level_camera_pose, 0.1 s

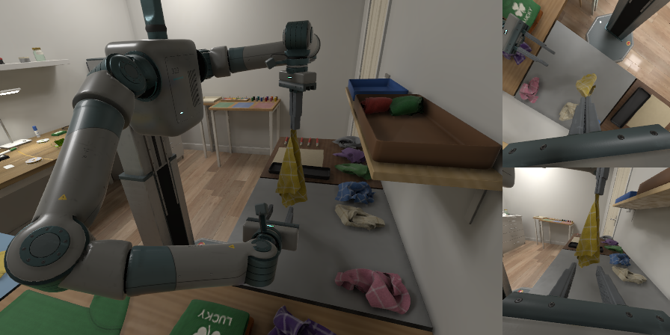R 63 444 570, 27 25 93, 96 0 -28, 49. L 132 247 763, 0 100 0, -44 0 90, 1. Camera 1377, -2 46 89, 100 5 0
R516611392527525593596500472049 L533562441500600500456500590001

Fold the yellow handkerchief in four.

R516611394527525593596500472049 L533562441500600500473500596000
